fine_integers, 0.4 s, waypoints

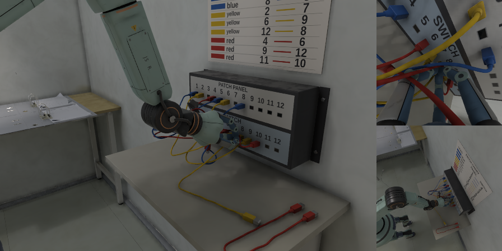R 651 -24 122, 90 -3 -44, 19 -88 44, 0, tips 0 -10 146, 3 2 146, -10 5 147. Base. Camera 126 -531 414, 55 76 -34, 80 -59 -3
65051,-2373,12203,23781,5789,14763,41,0,-1023,14609,295,242,14610,-955,455,14659,0,0,0

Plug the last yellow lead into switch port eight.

64878,-2232,12084,23725,5813,14872,1888,0,-1581,14657,1674,973,14654,-1584,858,14653,34,3,1
